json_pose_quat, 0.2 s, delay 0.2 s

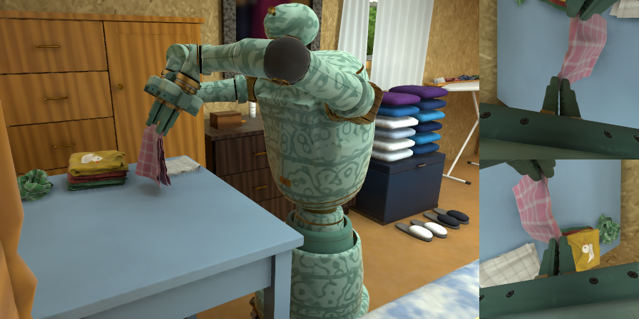R 570 -96 1006, 53 9 -84, 85 0 53, 4. L 573 2 1003, 53 -8 -85, -85 1 -53, 5. Base. Camera 852 894 1204, -48 -83 -30, -87 50 -1
{"right": {"position": [0.570, -0.096, 1.006], "rotation": [0.163, 0.668, 0.689, 0.227], "gripper": 0.004}, "left": {"position": [0.573, 0.002, 1.003], "rotation": [0.168, -0.669, 0.690, -0.222], "gripper": 0.005}, "base": [0.000, 0.000, 0.000]}

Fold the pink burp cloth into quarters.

{"right": {"position": [0.563, -0.098, 0.971], "rotation": [0.185, 0.664, 0.681, 0.247], "gripper": 0.000}, "left": {"position": [0.566, 0.002, 0.969], "rotation": [0.188, -0.663, 0.682, -0.244], "gripper": 0.006}}
